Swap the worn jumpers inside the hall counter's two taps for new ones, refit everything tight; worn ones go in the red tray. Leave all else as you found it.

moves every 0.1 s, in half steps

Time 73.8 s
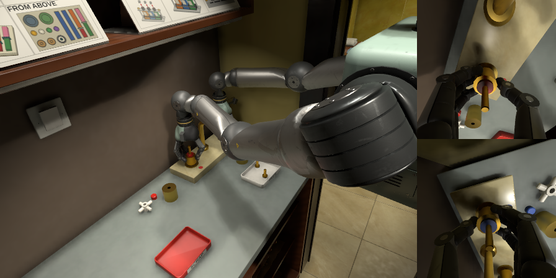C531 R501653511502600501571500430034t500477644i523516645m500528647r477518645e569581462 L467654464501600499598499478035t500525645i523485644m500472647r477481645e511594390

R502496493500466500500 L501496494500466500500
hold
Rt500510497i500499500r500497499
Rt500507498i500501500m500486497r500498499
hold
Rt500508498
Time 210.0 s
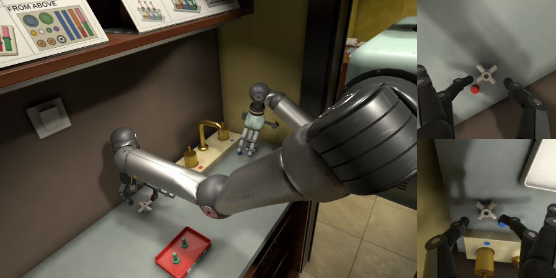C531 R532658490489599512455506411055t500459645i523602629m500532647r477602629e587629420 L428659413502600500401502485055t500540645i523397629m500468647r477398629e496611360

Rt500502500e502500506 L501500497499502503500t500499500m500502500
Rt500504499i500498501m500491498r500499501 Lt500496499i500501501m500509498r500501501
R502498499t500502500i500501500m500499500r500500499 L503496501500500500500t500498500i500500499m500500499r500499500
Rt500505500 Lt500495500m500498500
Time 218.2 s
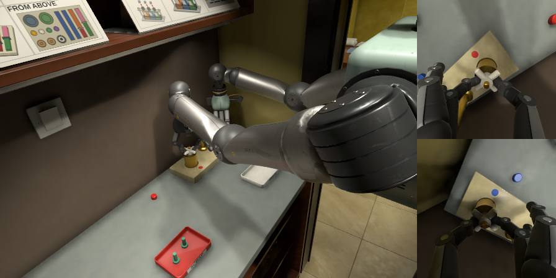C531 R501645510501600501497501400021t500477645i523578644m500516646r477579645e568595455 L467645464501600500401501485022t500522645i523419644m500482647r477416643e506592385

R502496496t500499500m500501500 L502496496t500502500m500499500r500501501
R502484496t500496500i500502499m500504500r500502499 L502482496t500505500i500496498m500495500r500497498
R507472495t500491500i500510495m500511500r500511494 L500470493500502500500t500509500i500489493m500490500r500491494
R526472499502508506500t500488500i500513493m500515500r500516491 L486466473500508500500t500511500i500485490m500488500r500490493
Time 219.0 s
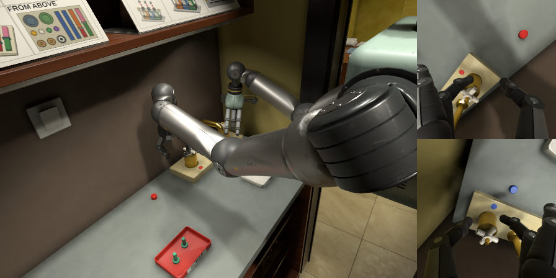C531 R515644507491600504481502402050t500465645i523600631m500532646r477600631e571610443 L454641447503600500400503503048t500534645i523399631m500468647r477402633e505599380

R544552438501518504500 L422556413498518501500r500495496
R525552427499514498500i500501499r500502498 L425568420498514501500
R509550425496510491500i500503497r500501499 L428568428501508502500i500498498
R494548436494506485500e520520484 L440560442499504503500
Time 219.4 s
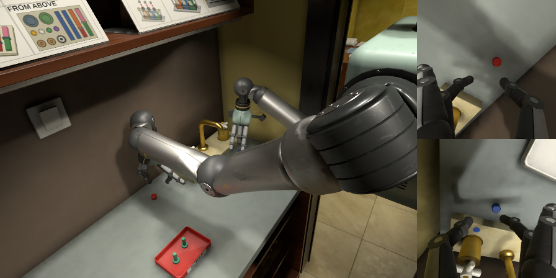C531 R520656491495600503472501404050t500465645i523600631m500532646r477602629e577621429 L438656431502600500401502511048t500534645i523402634m500468647r477398630e496604369

R484538453495502482500e512506506 L457544459499504503500
R489524474 L478522479i500495495
hold
R503498501500500500500 L504496499
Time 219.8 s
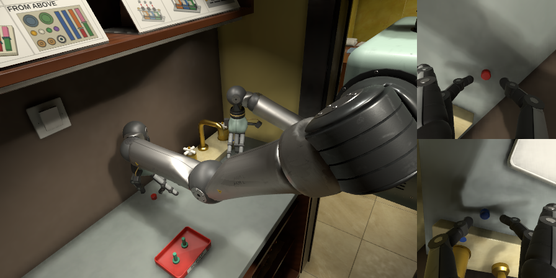C531 R517660487501600501471502404049t500465645i523600631m500532646r477602629e579622429 L433661427501600499401502513048t500534645i523402634m500468647r477398629e492604365

hold
hold
hold
hold
hold
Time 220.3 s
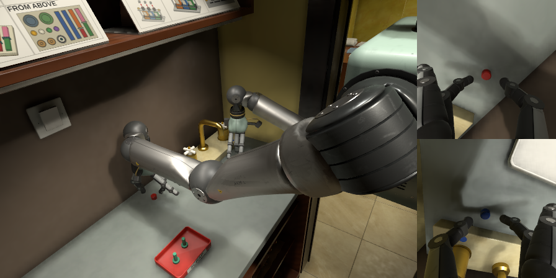C531 R517660487502600501471502404049t500465645i523600631m500532646r477602629e578622429 L433661427501600499401501513048t500534645i523402633m500468647r477398629e492604365

L504496502
hold
hold
hold
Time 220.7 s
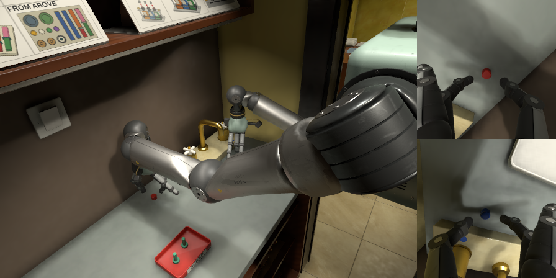C531 R517660487502600501471502404049t500465645i523600631m500532646r477602629e578622429 L434661427501600499401501513048t500534645i523402633m500468647r477398629e492603365

R502510499t500503500i500502498m500497500 L503510498t500497500m500504500
R501524502t500505500m500495500 L504524499t500495500m500506500
R503528501t500505500 L503526498t500495500
R502522499t500505500i500503497m500495500 L503522498t500495500m500506500
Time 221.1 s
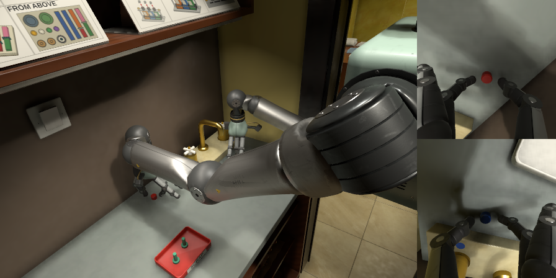C531 R517665487502600501471502404041t500469645i523599632m500528646r477602629e580623430 L434666427501600499401501513039t500530645i523402633m500473647r477398629e491604364

R502512499t500505500m500495500 L503512498500498500500t500495500m500506500
Rt500505500m500495500 Lt500495500m500506500
Rt500505500 Lt500495500m500506500
Rt500505500m500496500 Lt500495500m500506500
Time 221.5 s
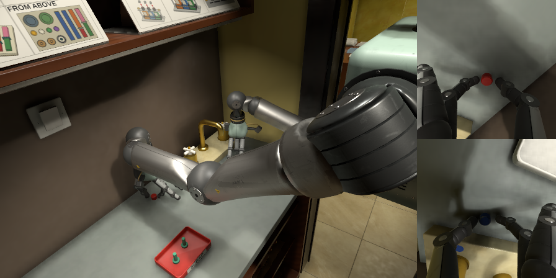C531 R517666487501600501472502404032t500475645i523599632m500524646r477602629e581623430 L434667427501600499401501512027t500525645i523402633m500480647r477398629e491604364

Rt500505500m500496500 Lt500495500m500506500
R503500501500498500500t500505500m500496500 Lt500495500m500506500
Rt500505500m500496500 Lt500495500m500506500
R503500498500500500500t500505500m500496500 Lt500495500m500506500
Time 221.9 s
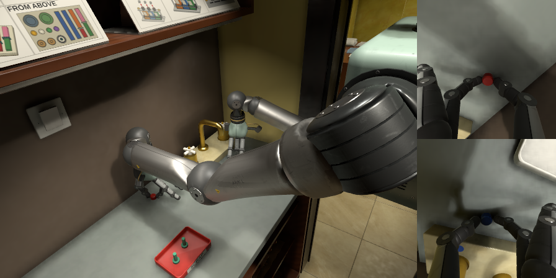C531 R517666487501600501472501404023t500480645i523599632m500520646r477602629e581623430 L434667427501600499401501512019t500522645i523402633m500485648r477398629e491604364

Rt500505500m500496500 Lt500495498i500496496m500509496r500501501
Rt500505500m500496500 Lt500490496i500499499m500517492r500504504
R502500499t500501500m500499500 Lt500485494i500502502m500523488r500506505
R502496499t500506498i500502498m500491497r500498502 L502496499i500504503r500507505
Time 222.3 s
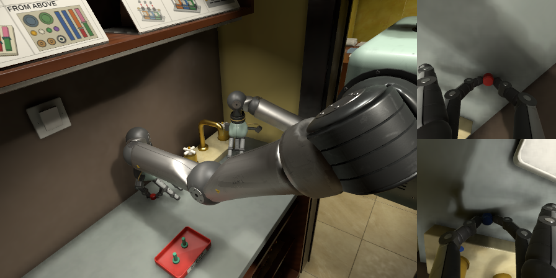C531 R517666487501600501472501404019t500482645i523599632m500519647r477602629e581623430 L434667427501600499401501512016t500521645i523405635m500487646r477402633e491603364

R502474499t500511495i500499501m500483493r500494505 L503480498t500484494i500505503r500506505
R501450502501498502500t500514494i500496503m500478491 L507460503i500505503m500522490r500507505
R501436512506490508500i500494504r500494505 L523444518i500507504r500507504
R502432523512480514500t500514494i500494504m500478491r500494505 L539434539i500507504r500506504
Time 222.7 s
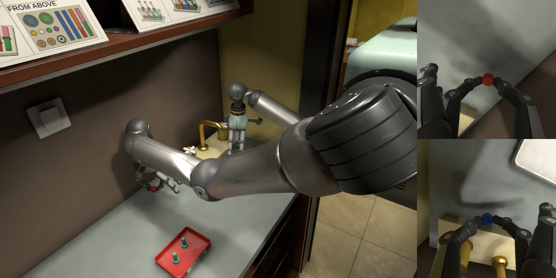C531 R517655489497600504477503403016t500484644i523593637m500517646r477596635e578622429 L436658430501600499401502512016t500520645i523412640m500487646r477411639e493603366

R501432536515470514500i500493504r500493505e492490510 L556428556500502500500i500507504r500507504
R494434543514462513500i500493504r500493505e487482524 L568426570i500507504r500507504
R481436550512458506500i500493504 L574428578
R467442550509458499500i500493504r500495503 L575436580i500504502r500504502
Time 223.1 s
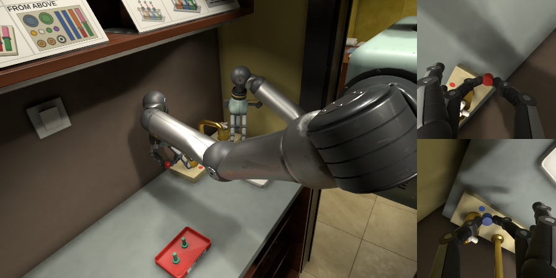C531 R514642499488599511505512401016t500484644i523586641m500517646r477589640e574618432 L451643446501600499401501513016t500520645i523419644m500487647r477418643e500599377

R454452549500458490500i500493504r500497502 L575448580r500504502
R449462545494460485500i500493503r500497501 L571460575
R452480536490464482500 L562480562i500502501
R459496526489470481500r500498501 L549496546
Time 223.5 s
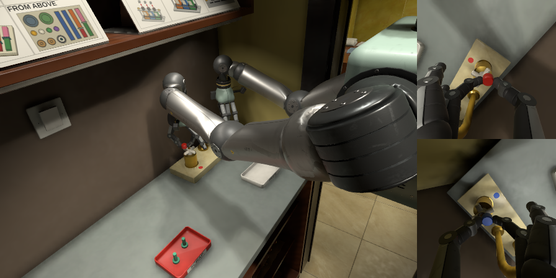C531 R503636509498600503535504407016t500484644i523578645m500517646r477585642e566600449 L465636462501600499401501513016t500520645i523421645m500487647r477421645e505590386

R479502512494484487500r500495502 L528502522
R496500501498496497500 L509498503
hold
Rr500497502
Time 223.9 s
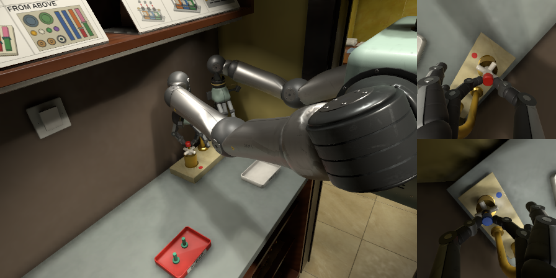C531 R501636510502600501539500408016t500484644i523577645m500517646r477580644e565592455 L467636464501600499401502513016t500520645i523422645m500487647r477421645e506589387

hold
R502498496
hold
hold
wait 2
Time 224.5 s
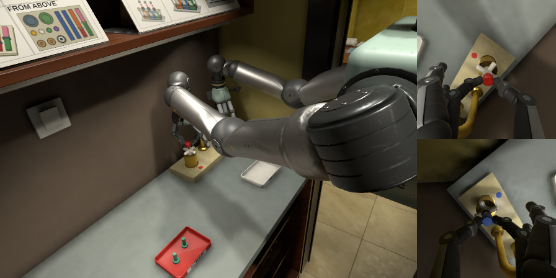C531 R501636510502600501539500408016t500484644i523577645m500517646r477578646e565592455 L467637464502600499401502513016t500520645i523422645m500487647r477421645e506589387

hold
R503498493 L501500494
hold
hold
hold
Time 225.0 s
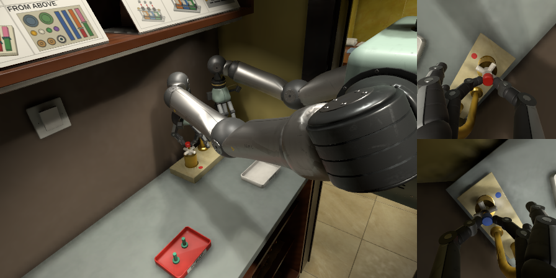C531 R501636510502600501539500408016t500484644i523577645m500517646r477578646e565593454 L467637464502600499401502513016t500520645i523422645m500487647r477421645e506589387

R502496499
R503498501 L505498497
R503500501 L505500497
R502502499 L504504495
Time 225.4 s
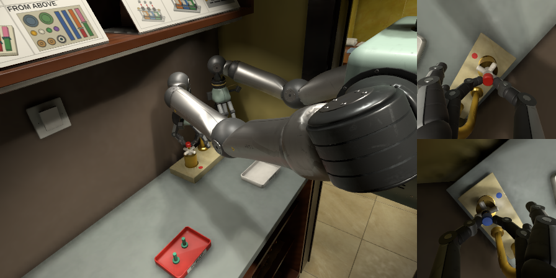C531 R501637510502600501539500408016t500484644i523577645m500517646r477578646e565592455 L467637464502600499401502513016t500520645i523422645m500487647r477421645e506589387

R502504499 L504506495
R502506496 L502506496
R502506496 L502506496
R502506496 L502508496
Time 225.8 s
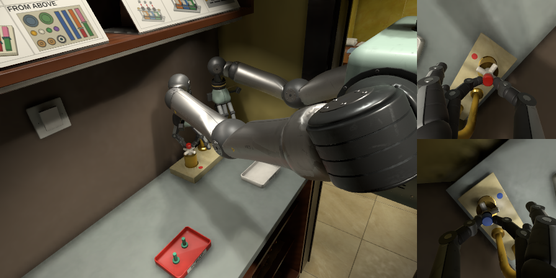C531 R501638511502600501539500408016t500484644i523577645m500517646r477578646e566592455 L468639464501600499401502513016t500520645i523422645m500487647r477421645e506589387

R502510496 L501510494
R502508496 L501508494
R502496496 L501498494
R504496495 L501496494
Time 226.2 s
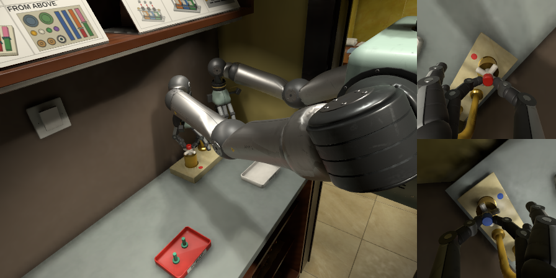C531 R501639511502600501539500408016t500484644i523577645m500517646r477578646e566593456 L468640464502600499401502513016t500520645i523422645m500487647r477421645e506590386

hold
hold
hold
hold
Rt500513495m500479491r500501499 Lt500486495m500521490r500501500
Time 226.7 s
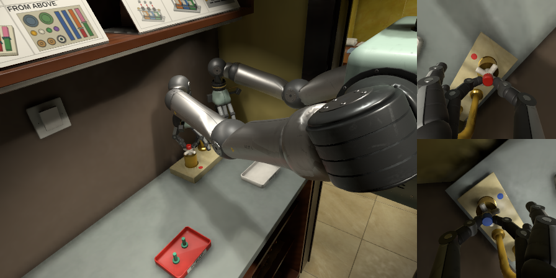C531 R501639511502600501539500408016t500484644i523577645m500517646r477578646e566593455 L467640464502600499401502513016t500520645i523422645m500487647r477421645e506590386

R501498494t500506498m500490497 Lt500493498m500511496
Rt500499500m500500501r500500501 L503498493500498500500t500501500m500501500r500499500
Rm500501500r500500501 Lm500499500r500499500
hold
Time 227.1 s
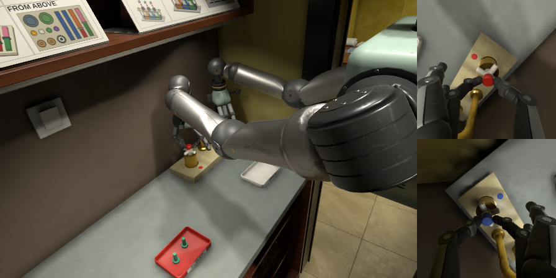C531 R501639511502600501539500408019t500482645i523577645m500518647r477579645e566593455 L468640464502600499401502512019t500522645i523422645m500485647r477420645e506590386

Rt500500499m500501499r500499500 Lt500500499m500499500
R502494496t500499500i500502499m500502500r500501499 L502496496t500501500m500499500
R504480495t500494500i500505498m500506500r500504497 L502480496t500505500i500497499m500494500r500497498
R503468493t500491500i500512494r500514492 L502468496t500508500i500486492m500490499r500488493
